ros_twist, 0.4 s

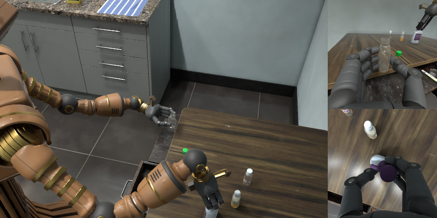R 607 -563 881, 29 -14 -95, -27 -96 6, 28, tips 0 -17 142, 23 15 144, 0 28 147, -23 15 144. L 724 -77 808, 40 -91 0, -91 -40 0, 19, tips 0 23 144, 23 -14 146, 0 -14 146, -23 -12 147. Camera 129 -1068 1931, 36 65 -67, 87 -50 -1

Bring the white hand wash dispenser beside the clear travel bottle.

right_twist: {linear: {x: 0.001, y: -0.007, z: 0.018}, angular: {x: 0.00, y: 0.00, z: 0.00}}
right_gripper: {position: 0.013}
right_thumb: {thumb_x: 0.000, thumb_y: 0.000, thumb_z: 0.000}
right_index: {index_x: 0.000, index_y: 0.002, index_z: 0.002}
right_middle: {middle_x: 0.000, middle_y: 0.000, middle_z: 0.000}
right_ring: {ring_x: 0.000, ring_y: 0.000, ring_z: -0.001}
left_twist: {linear: {x: 0.004, y: -0.005, z: -0.001}, angular: {x: 0.00, y: 0.00, z: 0.00}}
left_gripper: {position: 0.005}
left_thumb: {thumb_x: 0.000, thumb_y: 0.000, thumb_z: 0.000}
left_index: {index_x: 0.000, index_y: 0.000, index_z: 0.000}
left_middle: {middle_x: 0.000, middle_y: 0.000, middle_z: 0.000}
left_ring: {ring_x: 0.000, ring_y: 0.000, ring_z: 0.000}
